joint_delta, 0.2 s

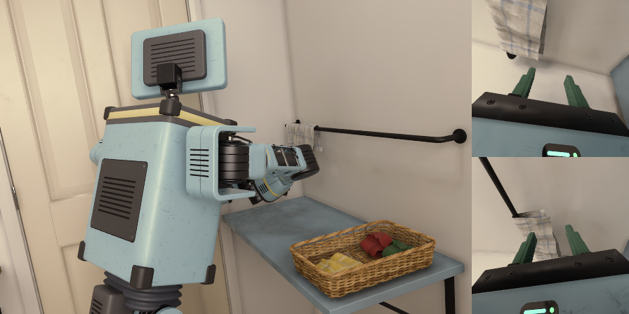R joints 101 1 -116 81 -17 -108 24, 624 -29 1015, 92 -30 27, 26 -9 -96, 55. L joints 57 17 -42 88 -50 -36 -13, 705 138 1010, 99 -6 15, 15 1 -99, 56. Torso joints 444. Base. Camera -588 -930 1352, 69 70 -17, 69 -71 -13

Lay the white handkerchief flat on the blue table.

R500496490472482509508500 L504475519460402533570500
